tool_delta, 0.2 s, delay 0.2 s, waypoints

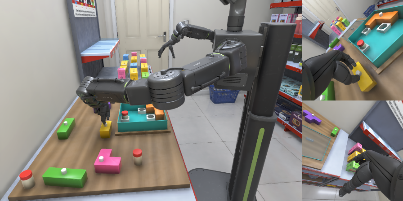R 101 248 1303, 0 100 0, -96 0 28, 81, tips 13 -10 103, 18 89 104, 3 90 105, -11 90 102, -24 88 86. L -206 403 724, 0 100 0, -1 0 -100, 24, tips 13 -21 104, 20 -58 105, 5 -57 105, -8 -34 56, -18 -33 50. Base. Camera 490, -1 40 92, 100 2 0

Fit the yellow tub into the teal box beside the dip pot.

R500500500t500500500 L498500517500501499501t500501500i500501500m500499501r500500499l500500500 B500500500
